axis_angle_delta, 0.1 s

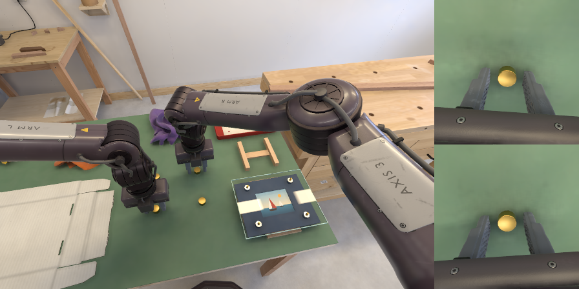R 510 86 18, 0 0 -100, 22 -98 0, 40. L 369 198 18, 0 0 -100, 22 -98 0, 40. Base. Head 2 50. Camera 133 5 603, 64 2 -77, 4 -100 0

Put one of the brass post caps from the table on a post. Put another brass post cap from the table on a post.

right position: 0.0 0.0 -0.2; rotation: 0.21 -0.89 -0.40 0.1
left position: 0.0 -0.1 -0.2
base: 0.0 0.0 0.0
